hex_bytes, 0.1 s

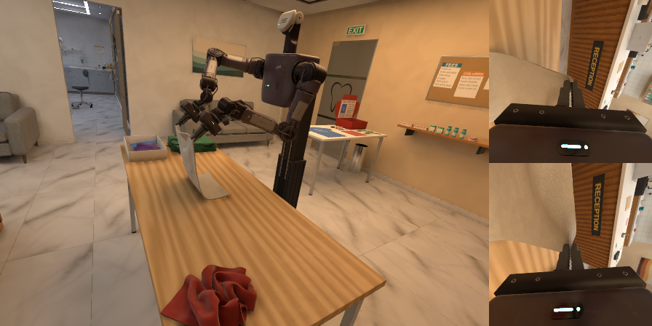R -322 298 1230, -64 68 -37, -59 -73 -34, 4. L -195 299 1010, -63 68 -37, -59 -73 -34, 4. Base. Camera 1423, 4 36 93, 99 -11 0

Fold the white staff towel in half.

7F57FD8BA800800800FFF8037F78B8800800800FD5800800800
